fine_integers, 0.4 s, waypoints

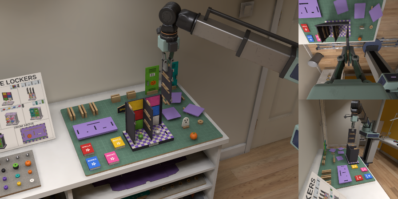R 557 544 352, 1 0 -100, 0 -100 0, 4. Base. Camera -616 1138 1095, 75 -33 -57, -39 -92 1
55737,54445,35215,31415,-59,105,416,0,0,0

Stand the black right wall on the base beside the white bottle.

55967,54391,24674,31414,-58,102,0,-2,3,0
